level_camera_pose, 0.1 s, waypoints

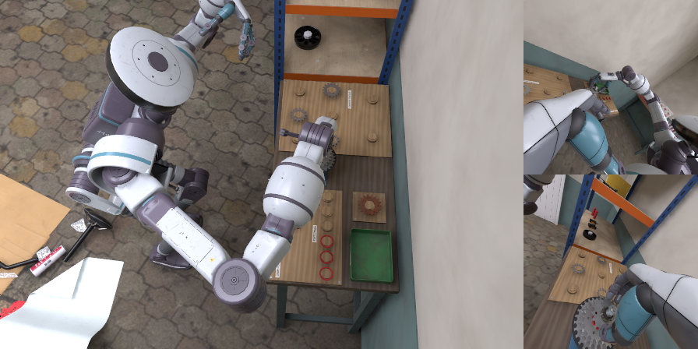R 157 1370 846, 0 100 0, 46 0 89, 51, tips 21 22 153, 34 91 155, 9 96 155. L -149 1190 1128, -52 32 -80, -86 -20 48, 119, tips 21 14 152, 30 -130 154, 6 -130 154. Base. Camera 2341, -2 88 48, 100 2 0
R539842462500600500546500589051t500500500i500500500m500500500 L463798532448532420414480548119t500500500i500500500m500500500 B500500500

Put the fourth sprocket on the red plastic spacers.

R539844462500600500546500589037t501517497i499494499m500490498 L463797532448531420414481548119
